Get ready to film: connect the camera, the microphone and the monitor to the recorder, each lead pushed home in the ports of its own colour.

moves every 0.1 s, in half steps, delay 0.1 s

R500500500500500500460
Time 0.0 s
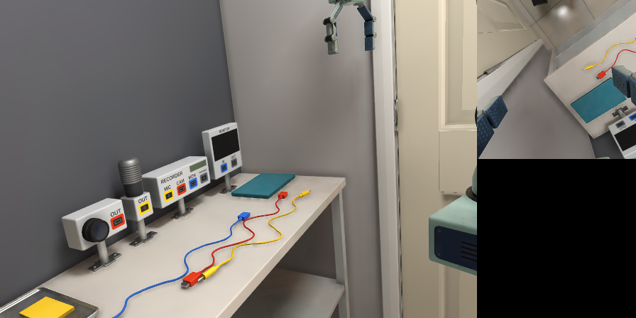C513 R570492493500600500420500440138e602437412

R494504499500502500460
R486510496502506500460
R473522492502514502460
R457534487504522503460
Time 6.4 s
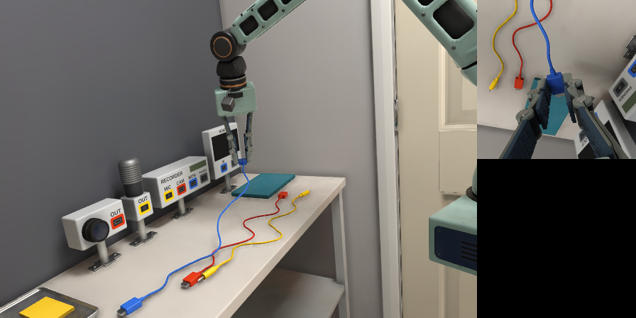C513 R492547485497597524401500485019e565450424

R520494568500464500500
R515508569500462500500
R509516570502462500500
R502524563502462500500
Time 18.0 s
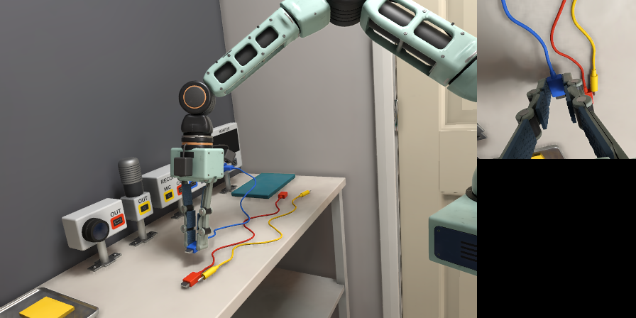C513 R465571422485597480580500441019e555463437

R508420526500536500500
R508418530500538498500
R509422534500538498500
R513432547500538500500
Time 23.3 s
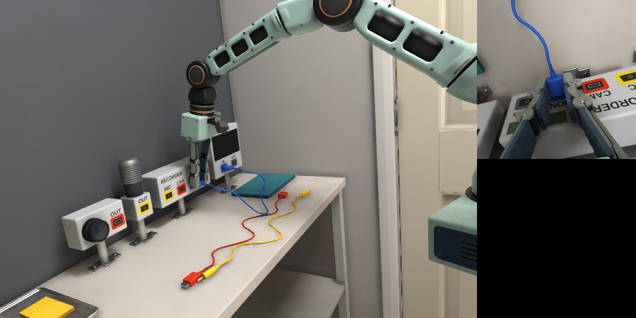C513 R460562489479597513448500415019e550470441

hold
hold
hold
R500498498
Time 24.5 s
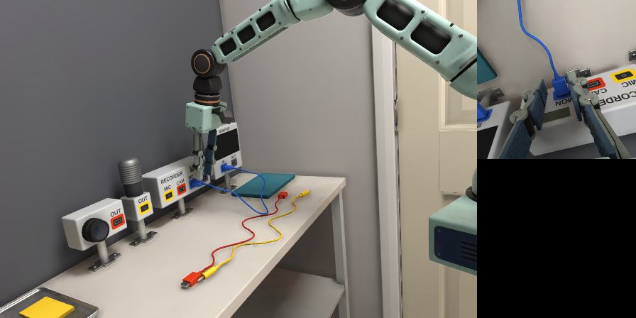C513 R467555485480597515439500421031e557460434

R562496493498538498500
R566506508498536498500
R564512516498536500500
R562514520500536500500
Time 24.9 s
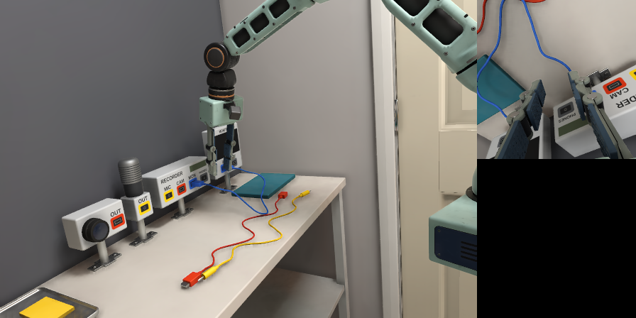C513 R480554484485597520420500440037e562454429

R561516524500538498500
R559518523500538498500
R561518526500538500500
R561518526500536500500
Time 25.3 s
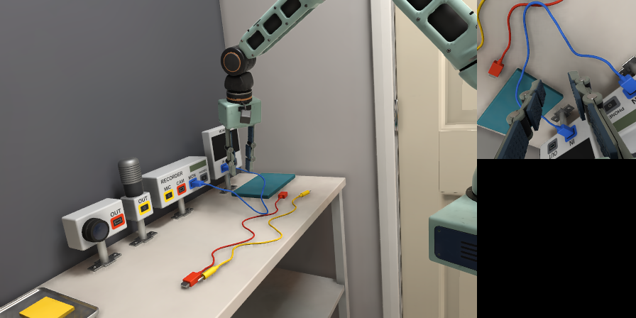C513 R493558489491597523406500465037e565452427

R557520525498536500500
R553524523498538498500
R550524520500536498500
R544524517500536498500
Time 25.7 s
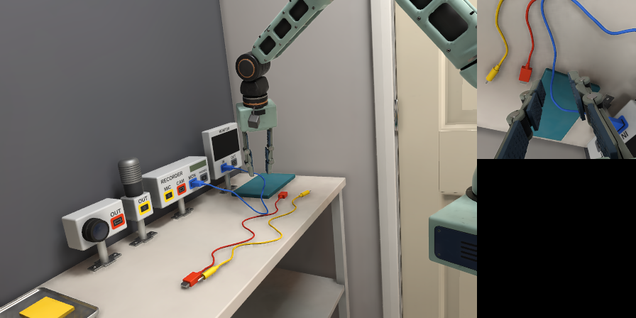C513 R505562495498597524400500493037e565452427

R538522516500538500500
R530522513500536500500
R527520510500536500500
R521518507500534500500
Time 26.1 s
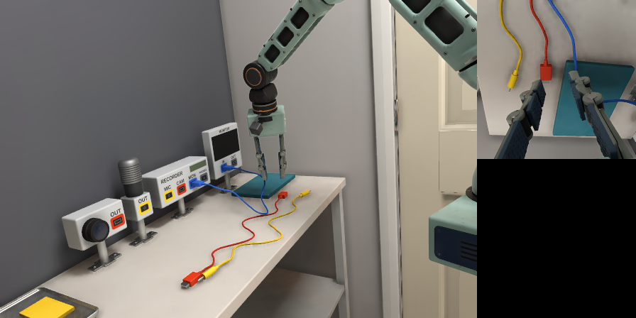C513 R513567498505597523402500520037e562454428

R515516506500532498500
R511510506500524498500
R508508503500516500500
R506504503
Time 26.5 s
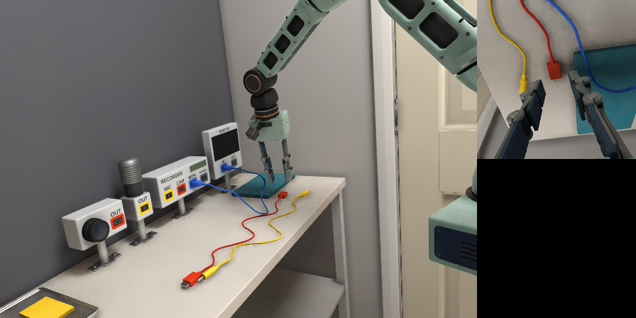C513 R516570499510597522408501540037e560456429

R502502500500502500500
R500500500
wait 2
R500508500
R500520502
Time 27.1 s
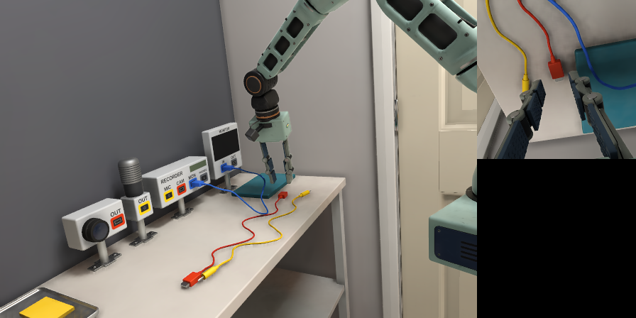C513 R517571499511597521409501542037e559456429

R500534502
R498540502
R500538500
R500530500
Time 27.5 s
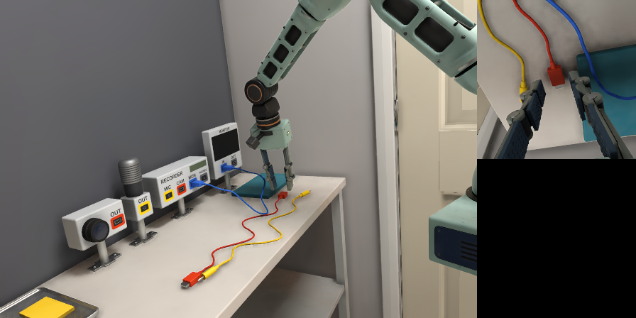C513 R516578500511597521409501542037e556459431

R500520500
R500512500
R500506500
hold
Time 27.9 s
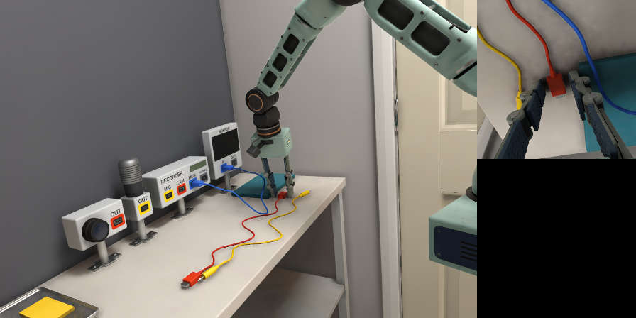C513 R516582500510597521409500542037e555460431

hold
R500502500500502500490
R500502500500502500490
R500502500500500500490
R500502500500500500469
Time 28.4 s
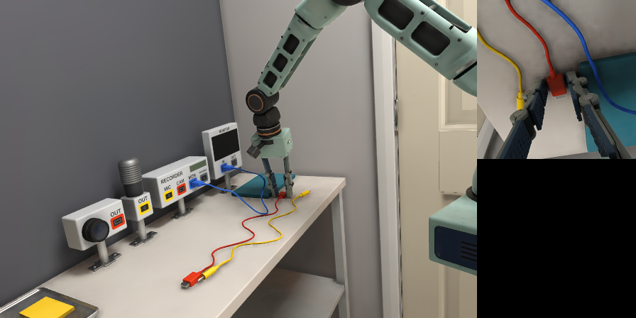C513 R516582500510597521410500543027e555460431

hold
hold
hold
hold
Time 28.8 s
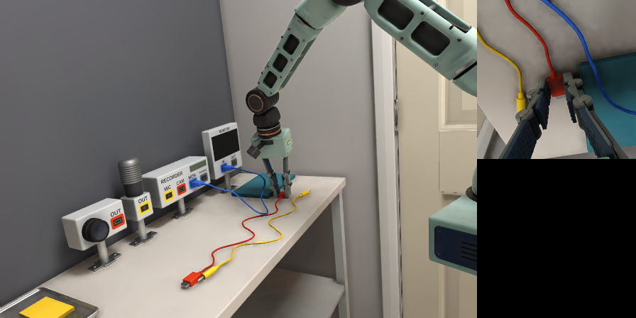C513 R517582500510597521410500543020e555460431

hold
hold
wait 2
R500492500
R500482500500498500500
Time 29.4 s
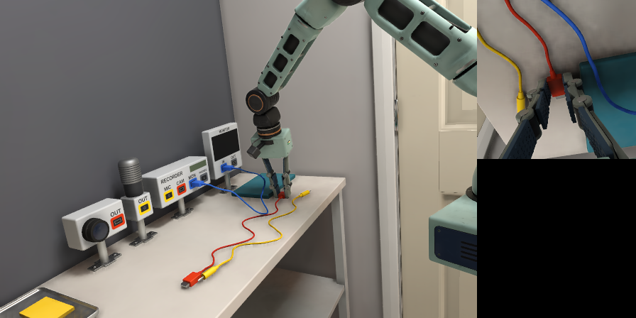C513 R517581500511597521410500543019e555460431

R504466501500496500500
R509454497500494500500
R510446477500484500500
R505444454500472500500
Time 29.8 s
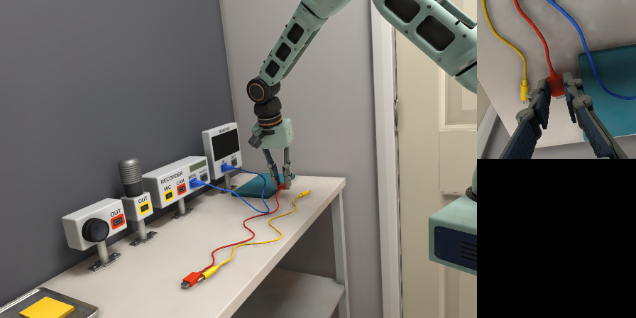C513 R518572498509597522407500537019e561455428

R498450433500466498500
R490456422498462498500
R479462418498460498500
R470464422498462500500
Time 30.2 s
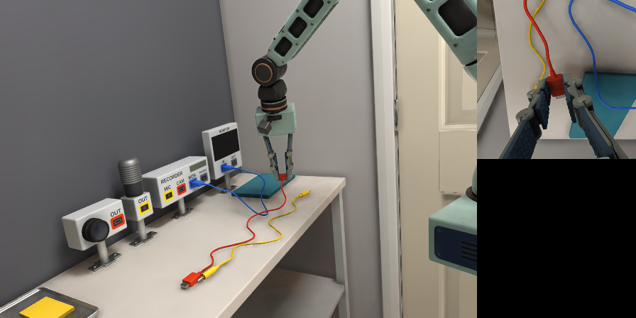C513 R516562482503597524400500510019e571446418

R455466426500462500500
R442468434500462500500
R429474446498462500500
R420476455498460500500
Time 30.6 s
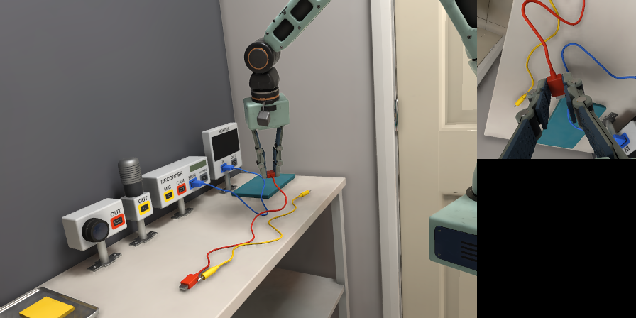C513 R504555468496597524402500481019e574444414

R416480465500460500500
R411482474500462502500
R408488490500462502500
R410494508500462502500
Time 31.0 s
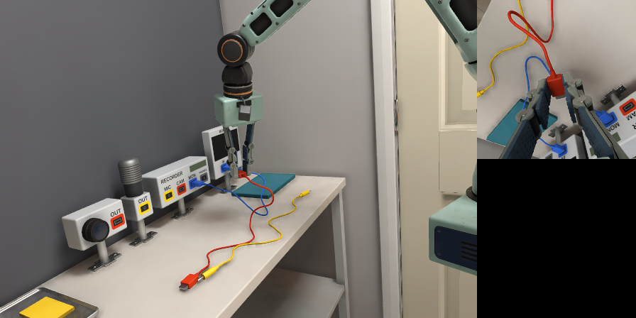C513 R485551462489597521412501453019e567447416

R417506525500460502500
R431518538500460502500
R446528536500460502500
R457534530502462502500
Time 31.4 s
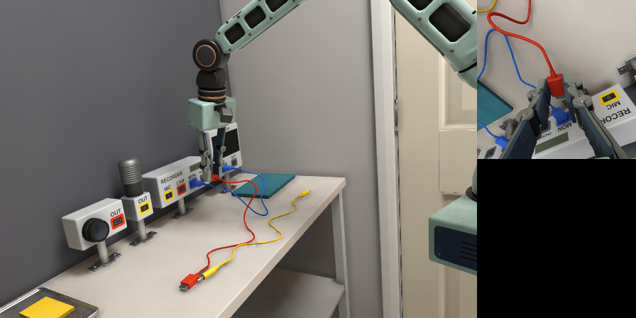C513 R470555468484597516429500429019e557456424

R468532521502466502500
R477528515500470502500
R484520510500480500500
R491514507500488500500
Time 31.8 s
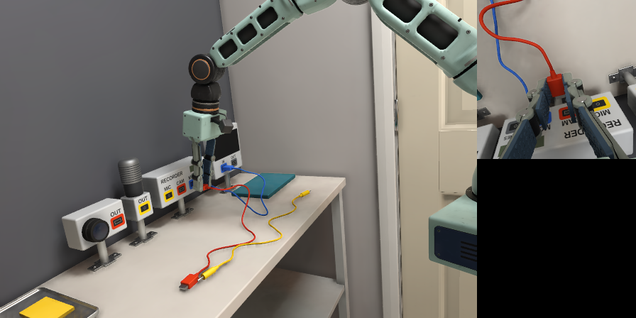C513 R464561472480597513446500416019e554461431

hold
R500502500
R500500500
hold
R498500502
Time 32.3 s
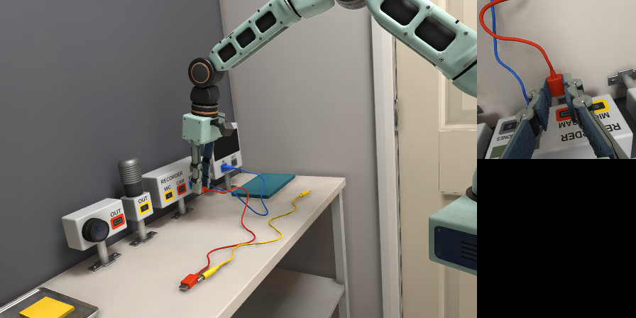C513 R464562472479597512448500414019e554462431

R491502505
R485504508502498500500
R478502513
R475502514
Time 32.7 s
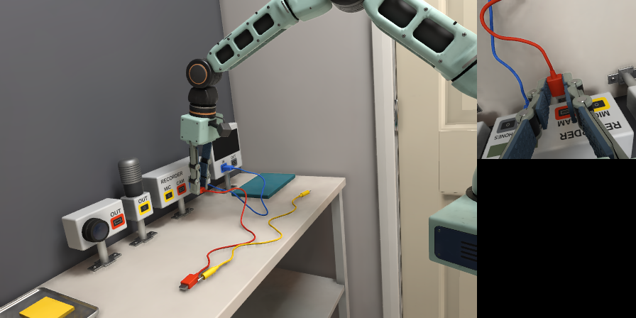C513 R461562473479597513449500414019e551464432

R477500515
R482502511
R485500508
R487500506
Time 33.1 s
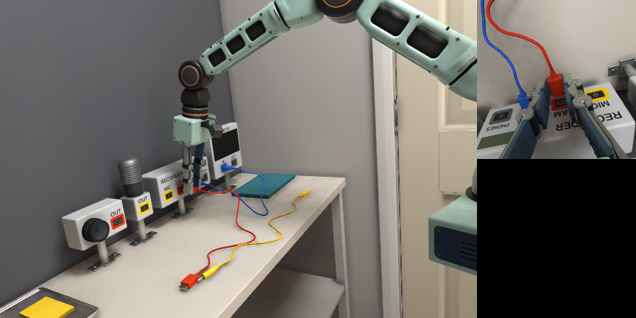C513 R457562476479597513449500414019e548468434

R489498506
R491500507
R487500508
R482500511
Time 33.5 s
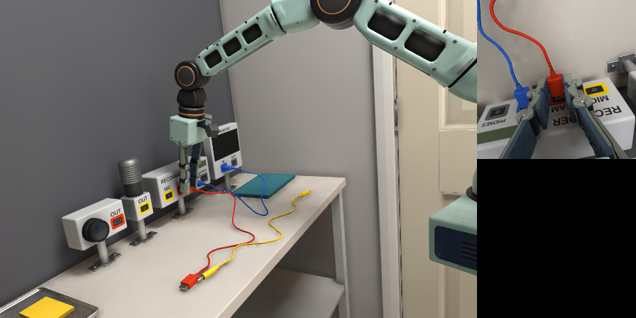C513 R455562477480597512449500414019e547471435

R477500515
R473502516
R469502519
R464502521
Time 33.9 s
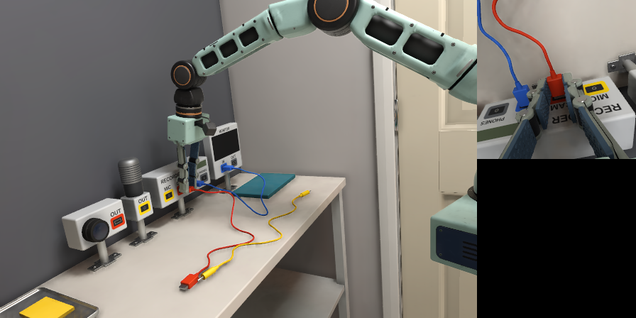C513 R454562477482598511449500414019e544474436

R466502523
R469502519
hold
hold
R484502510
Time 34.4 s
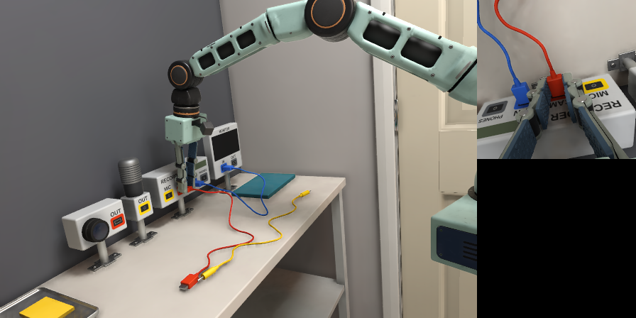C513 R453562478483598511449500414019e543475436

R495502503
R500502500
R502502500
hold
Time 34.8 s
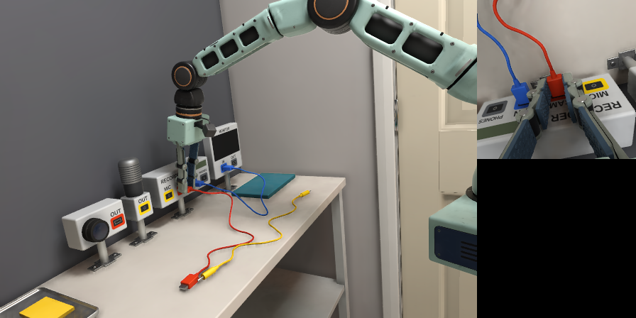C513 R453562478479597513449500414019e546471435

R502500500
hold
hold
R502500498500502500511
hold
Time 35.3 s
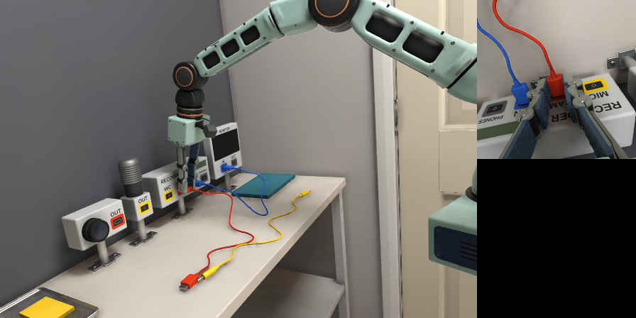C513 R454562478479597513449500414021e546471435

hold
hold
R500498500
R504494499
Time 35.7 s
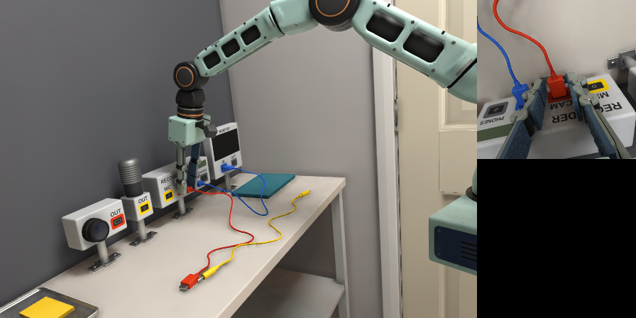C513 R454562478479597513448500414031e547470435

R509486495
R513478492
R520472487498494500500
R527468482500488500500
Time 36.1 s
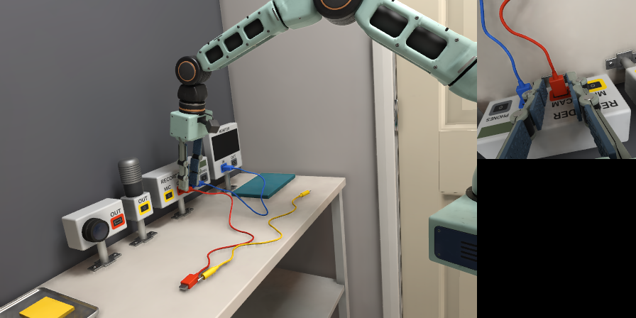C513 R457558476479597512450500414031e550466433

R537472471500480500500
R541480458500470500500
R535490445500464500506
R520498434500462500500
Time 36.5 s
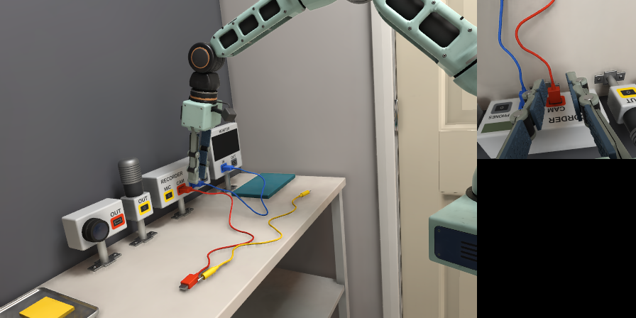C513 R465553467476597508468500405034e559457431

R508506426500462500500
R502512425500464500500
R498514425498464500500
R495512426498462500500
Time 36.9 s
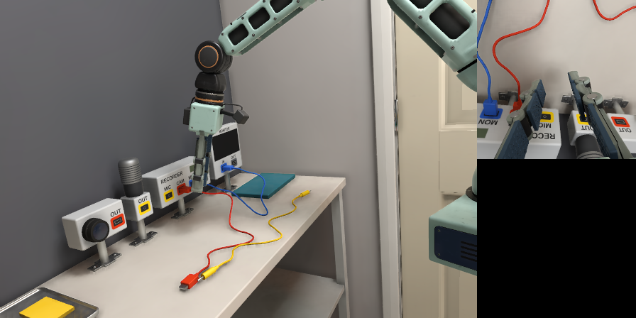C513 R466555451474597501496500400037e563454429

R495512426500462500500e503500505
R496512424500464502500e501500504
R496514424498464502500
R495514426498462500500
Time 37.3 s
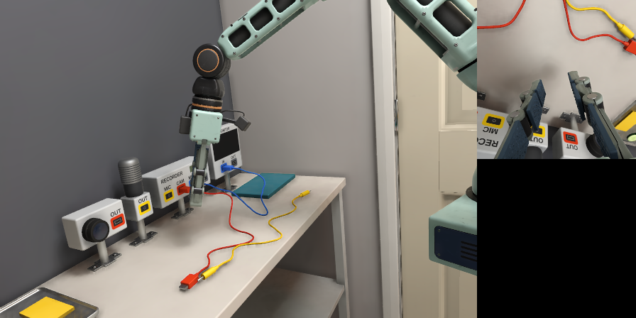C513 R465558435474596494523500403037e563454429

R495514426500462500500
R495514426500464502500
R495518428498464502500
R496520433498462500500
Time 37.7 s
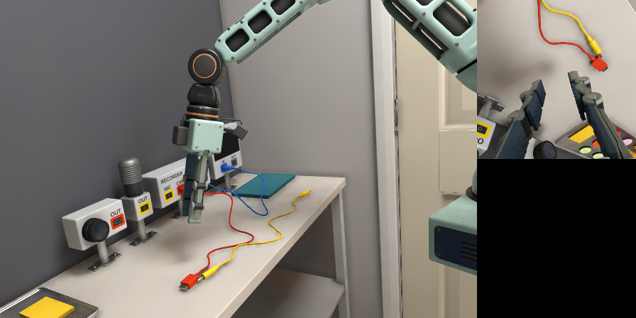C513 R464561419476596486550500413037e560455429

R497522441498464500500
R496522447498464502500
R497522455498464502500
R498524463500462502500
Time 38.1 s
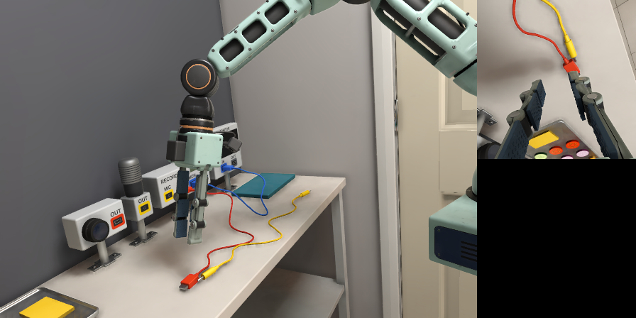C513 R463566407480596479572500430037e556459431

R498522471500464500500
R499518478498470500500
R501514484498476500500
R500510490500484500500
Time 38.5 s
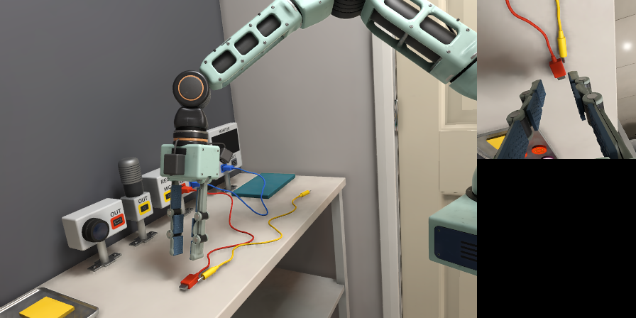C513 R463570402485596475586500449037e552464433

R499506494500492500500
hold
hold
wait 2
R499508496500500502490
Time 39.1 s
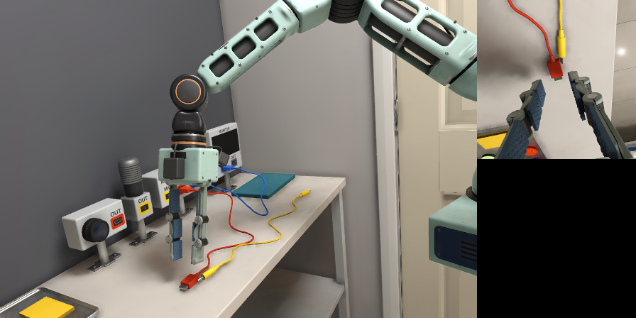C513 R463570401486596474588500452037e551465433

R496516489
R494528487
R494536489
R495536493
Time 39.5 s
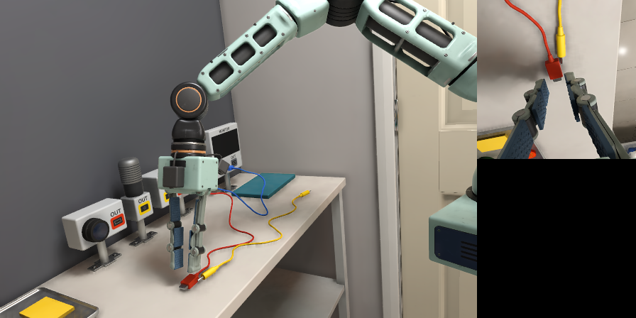C513 R462576399485595474588500452027e548468433

R498530498
R500520500
R500512500
R495506503
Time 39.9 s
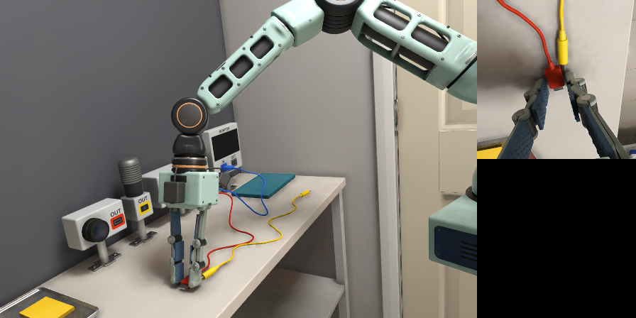C513 R462581398486595474588500452027e546470433

R491502507
R496500512
R504500515
R506502513
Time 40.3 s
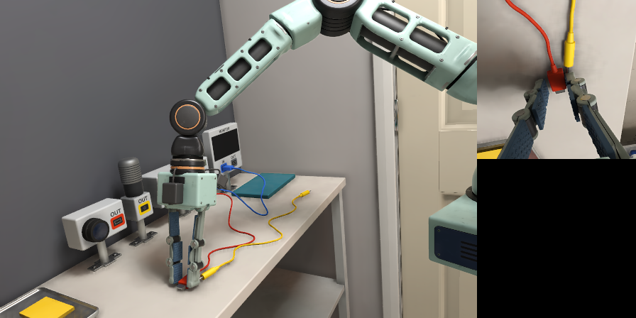C513 R461581401485595474588500452027e546470434

R505502509
R503502505
hold
hold
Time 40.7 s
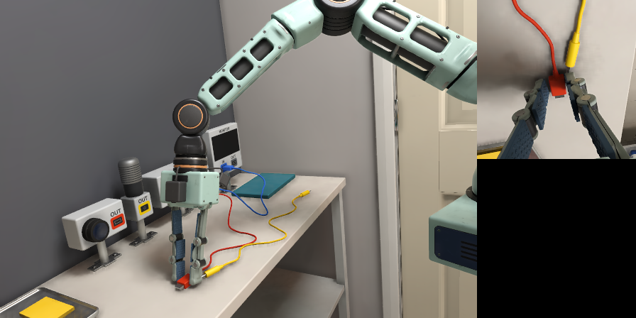C513 R462581402485595474588500452027e547470435

R500502500500500500473
hold
hold
R500502500
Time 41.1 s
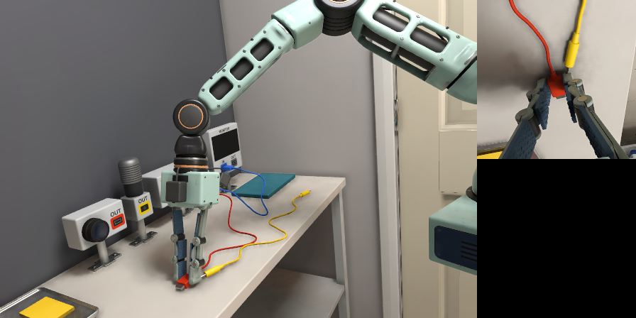C513 R462581402485595474588500452020e547470435

hold
hold
hold
hold
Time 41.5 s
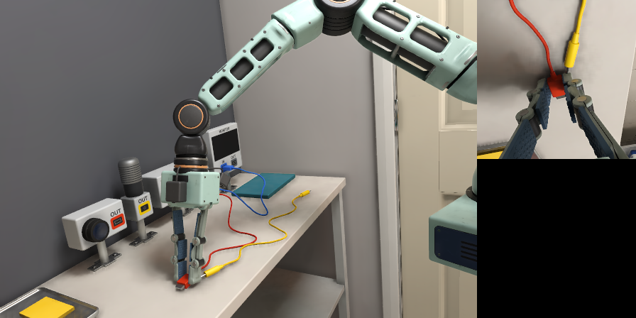C513 R462581402485595474588500452019e547470435

hold
R500500500
R498496502
R498488502500502500500
R498482502500506500500
R497478504500518500500
R495472505500528500500
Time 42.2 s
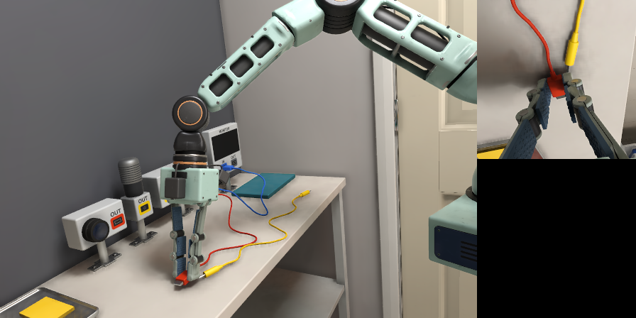C513 R461579402484595474586500449019e548468434

R491466509500534500500
R488464512500538500500
R485462516500540500500
R482460522500538500500
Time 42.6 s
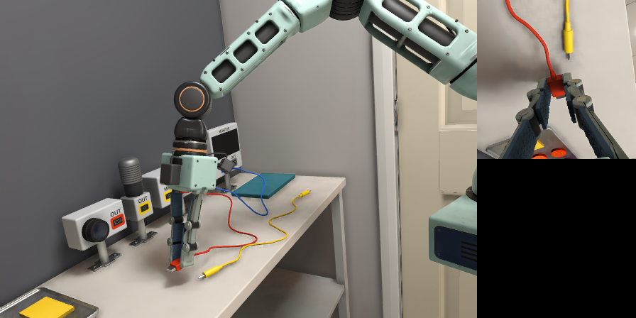C513 R459571405478595479569500428019e552462429

R478460525500538500500
R476460527500538500500
R471460528500538500500
R471464530500538500500
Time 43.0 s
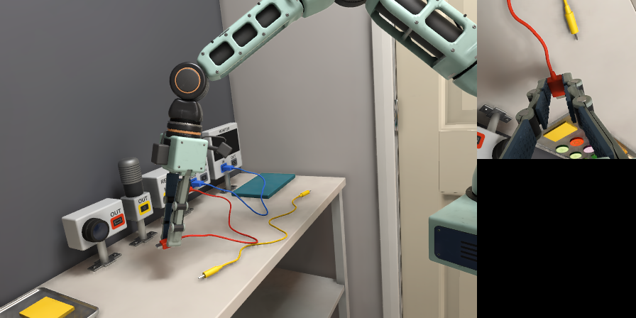C513 R455563410474595486546500411019e553459424

R469470532500540500500
R469476532502538502500
R467486531502538502500
R467494527500538500500
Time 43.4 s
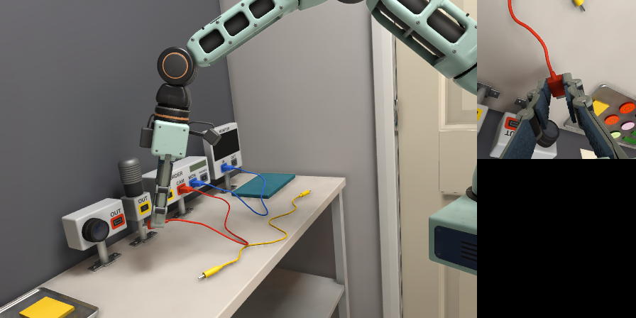C513 R448557417471595494518500402019e551460420

R468502525500540500500
R472510522502538500500
R477512519502538502500
R479512515500538502500
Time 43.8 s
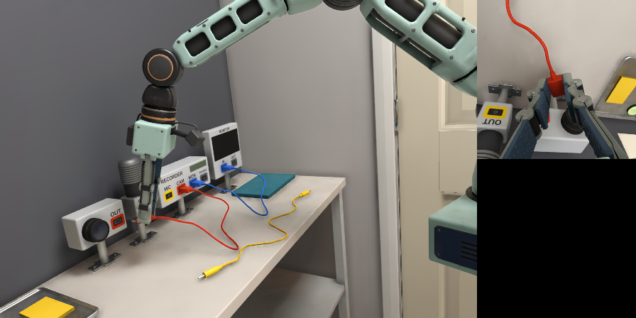C513 R441558422471596503489500401019e545464415

R482510513500538502500
R486510512500538500500
R488508510502536500500
R491506509502530500500
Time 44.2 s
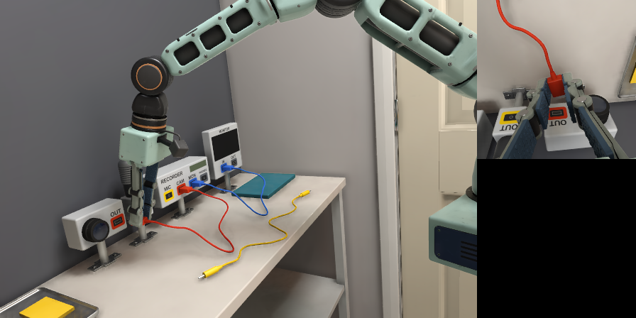C513 R438560425472595511461500408019e541467411

R493506505500520500500
R495504503500512502500
R498502502500506502500
R500500500500502500500
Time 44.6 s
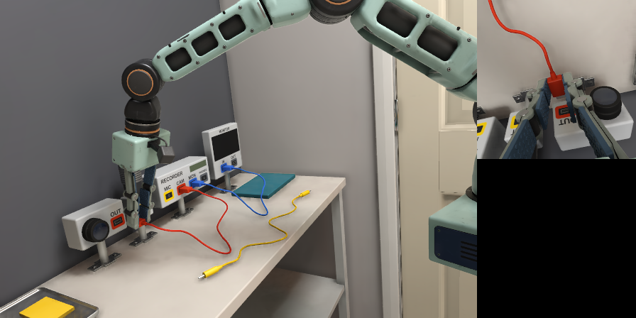C513 R436561426474595515449500414019e539469409

hold
R500500500
hold
R493502503
R485506508
